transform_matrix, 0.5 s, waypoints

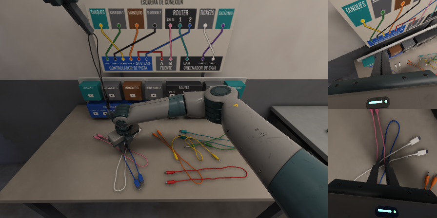R 581 197 21, 18 19 -97, 71 -70 0, 21. L 772 301 523, 55 -16 -82, -28 -96 0, 2. Base. Head 0 36. Camera 140 1 589, 81 0 -59, 0 -100 0
right matrix: 0.676 0.715 0.178 0.581 0.690 -0.699 0.186 0.197 0.257 -0.002 -0.966 0.021; gripper: 0.021
left matrix: 0.783 -0.284 0.553 0.772 -0.232 -0.959 -0.164 0.301 0.577 0.001 -0.817 0.523; gripper: 0.002
base: 0.000 0.000 0.000
head: -0.002 0.628

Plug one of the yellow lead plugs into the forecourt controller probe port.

right matrix: 0.680 0.709 0.187 0.577 0.683 -0.705 0.191 0.141 0.267 -0.003 -0.964 0.063; gripper: 0.030
left matrix: 0.783 -0.284 0.553 0.771 -0.232 -0.959 -0.165 0.301 0.577 0.001 -0.817 0.522; gripper: 0.000
